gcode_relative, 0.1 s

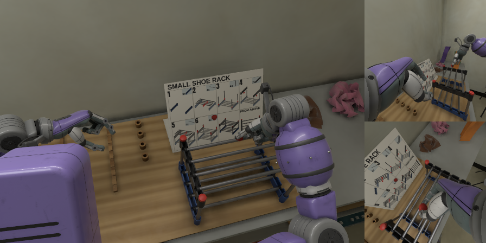R 437 -476 317, 25 62 -74, 17 -79 -59, 9, tips 15 30 124, 15 62 126, 7 45 63, -10 43 56. L 478 -74 379, -25 -63 -74, -68 66 -33, 22, tips 15 -21 124, 15 -73 126, 6 -43 74, -10 -41 66. Base. Camera 18 -150 982, 60 -19 -77, -26 -97 3

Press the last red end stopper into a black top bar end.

T1 G91 G1 X-15.2 Y-22.7 Z-6.4 A-5.1 B0.5 C2.0 S0.0
T2 G91 G1 X-4.2 Y3.5 Z-4.0 A5.1 B-3.4 C-2.5 S21.9
